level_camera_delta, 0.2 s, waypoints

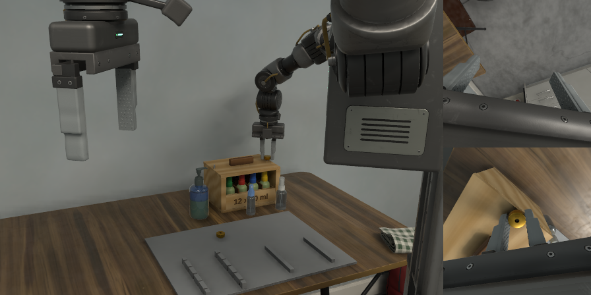R 167 538 1648, 0 100 0, 98 0 -21, 25. L -129 141 513, 0 100 0, -23 0 -97, 110. Base. Camera 1441, 0 29 96, 100 0 0

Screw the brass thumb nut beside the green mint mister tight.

R501500500500558499494 L500500500
